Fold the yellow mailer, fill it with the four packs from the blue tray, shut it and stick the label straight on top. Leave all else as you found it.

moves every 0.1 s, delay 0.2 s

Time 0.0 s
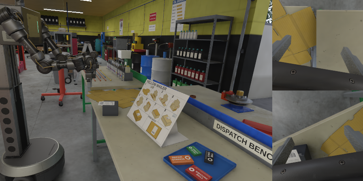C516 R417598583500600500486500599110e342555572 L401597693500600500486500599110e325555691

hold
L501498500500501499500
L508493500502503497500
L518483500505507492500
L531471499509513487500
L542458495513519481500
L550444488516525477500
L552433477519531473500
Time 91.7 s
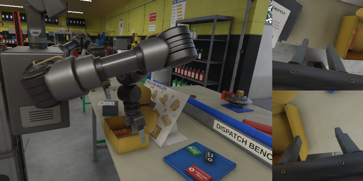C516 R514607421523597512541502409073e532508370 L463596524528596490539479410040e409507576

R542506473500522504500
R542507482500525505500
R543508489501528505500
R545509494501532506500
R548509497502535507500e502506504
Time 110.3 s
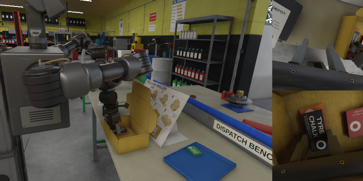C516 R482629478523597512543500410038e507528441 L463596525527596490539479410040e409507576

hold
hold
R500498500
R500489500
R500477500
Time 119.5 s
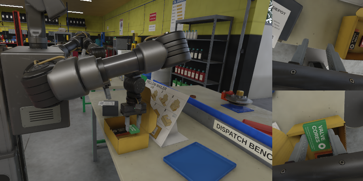C516 R501604445501600500410501457043e528510401 L463596525527596490539479410040e409507576

R495542509
R499545502e501534512
R500541499
R500531499
R500521499
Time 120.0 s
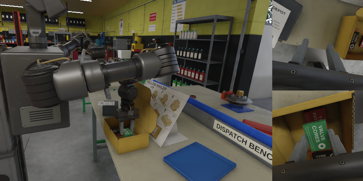C516 R496622454501600500410501457043e527525411 L463596524527596490539480410040e409507576

R501511500e502516498
R501505500
hold
hold
hold
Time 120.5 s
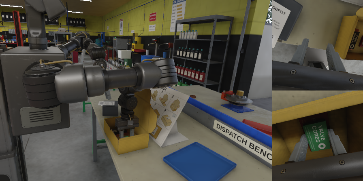C516 R496629454501600500410501457043e528531411 L463597524527596490539479410040e409507576

R499500500500500500514
hold
hold
hold
R500499499
R500491499
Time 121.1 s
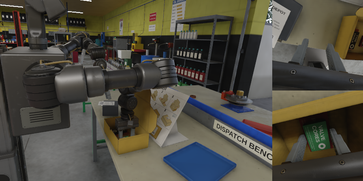C516 R496629454501600500410501457057e528531411 L463596524527596490539479410040e409507576

R501480500
R501465500
R501454499500499500500
R501449495500491499500 L501499500500501500500
R502451489500481498500e497456485 L502497499500503500500
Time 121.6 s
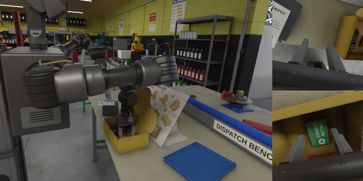C516 R496620454501600501410501457057e528522409 L463597525527596490539479410040e409507576

R504455480501466496500e498456477 L508489496501511500500
R505458472502454495500 L515479492503521501500
R506460466502445494500 L522471488505530501500
R508460465502442493500 L525466486505534501500
R511463469502439492500 L527467486505537500500
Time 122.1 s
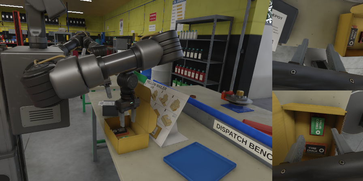C516 R498598446506600504441507420057e527503396 L466591523525596487521482404040e412502574

R515467476503438492500e501483441 L526470488505537500500e520478482
R518473484503438493500e502493442 L526477490504538499500e521481482
R521478492503441494500e502501449 L527482491503537498500e520485484
R524484498503443494500e503509459 L527488493502536496500
R526488504503444494500e503512468 L526492495502536495500
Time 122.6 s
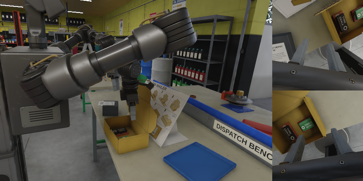C516 R504582434508598517537513408057e527496369 L479578517516597482462489408040e421493565

R528491508503444494500e503512477 L525496496502536495500
R530491511503442494500e503510485 L525497496501536495500
R532492512503441494500e502507494 L521498496501529496500
R532493512504441494500e501503503 L516499497501521497500
R528494511503449495500 L508500499501512498500
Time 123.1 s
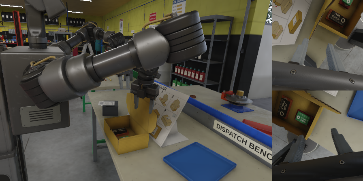C516 R517576436497597524597509477057e528501359 L491574514511597477416496445040e431491559

R521495508503460496500
R512497505502476497500
R505498502501489498500
L500499499
hold
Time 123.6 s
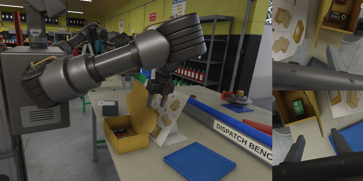C516 R528574440487596523591502542057e529500362 L494574513509597476409498458040e432491557

R500500500500500500500
hold
hold
L500500500
hold
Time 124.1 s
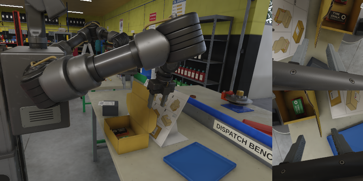C516 R528574440487597523590502543057e529500362 L494574513509597476409498458040e432491557

R500500500 L501500500
R501500501 L502500501 B498500500
R503500502 L503500502 B497500500
R504500502 L503500502 B495500500
R505500503 L504499503 B494500500
R506500504 L506500504 B492500499
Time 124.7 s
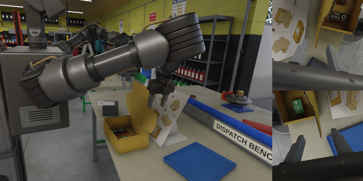C516 R528574440487597523590502543057e528500363 L494574513509597476409498458040e432491556

R508500504 L508499504 B492500499
R509500504 L509500505 B490500499
R511500506 L511500506 B489500499
R511499507 L511500506 B488500499
R512499508 L511499507 B487500499
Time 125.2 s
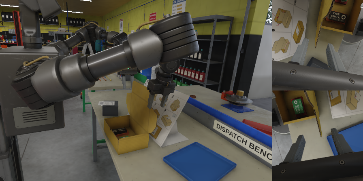C516 R528574439487597523590502543057e524501363 L494574513509597476409498458040e430491553

R513500508 L512500508500499500500 B486500500
R514500508 L513500509 B485500500
R514499509 L514500508 B485500499
R515500509 L515500508 B484500499
R516500508 L516500508 B483500499
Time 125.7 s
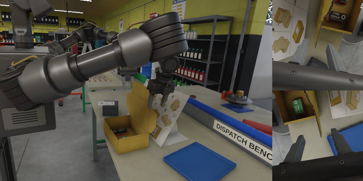C516 R528574440487597523590502543057e517501365 L494574513509597476410498458040e428492547

R516500508 L516500509 B483500499
R516499509 L516500509 B483500499
R517500510500499500500 L516500509 B482500499
R517500510 L516500510 B482500499
R516500510 L516500510 B483500499
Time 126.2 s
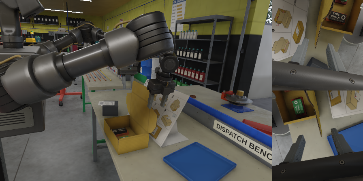C516 R528574439487596523590502543057e509501368 L494574513509597476409498458040e425493539

R516499510 L516499509 B483500499
R516501509 L516500509 B483500499
R516500509 L515500509 B483500499
R515500509 L514500509 B484500499
R514499509 L514500508 B485500499
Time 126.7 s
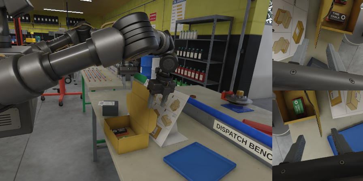C516 R528574439487596523590502543057e500501372 L494574513509597476409498458040e423495530

R514500508 L514500508 B486500499
R514500508 L513500508500499500500 B486500499
R512500507 L511500507 B487500499
R510500507 L510500506 B488500499
R509500506 L509500506 B490500500
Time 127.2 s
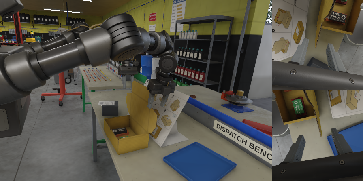C516 R528574439487596523591502542057e491502379 L494574513509597476409498458040e422497521

R509501507500499500500 L508500506 B491500500
R509500505 L507500505 B492500500
R507500505 L507500504 B493500499
R505499503 L505500503 B495500499
R503500502 L503499502 B496500500
